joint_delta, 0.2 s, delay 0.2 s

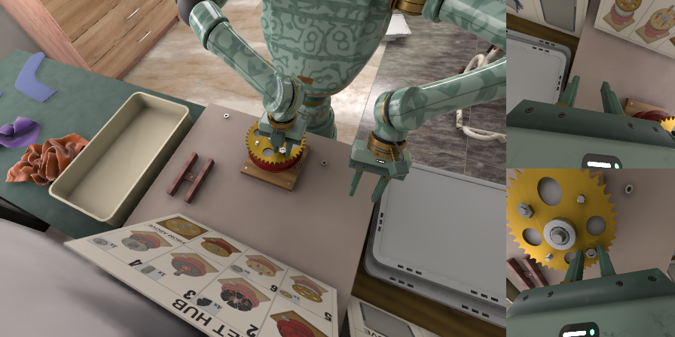R joints 106 -1 -112 76 -98 84 -136, 471 47 149, 1 1 -100, -7 100 1, 25. L joints 105 55 -106 109 -134 81 42, 535 278 185, 43 4 -90, 9 -100 0, 40. Torso joints 386. Base. Camera 842 193 755, -41 -28 -87, -43 90 -9

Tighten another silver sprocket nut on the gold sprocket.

R503497496501501499452475 B500500500
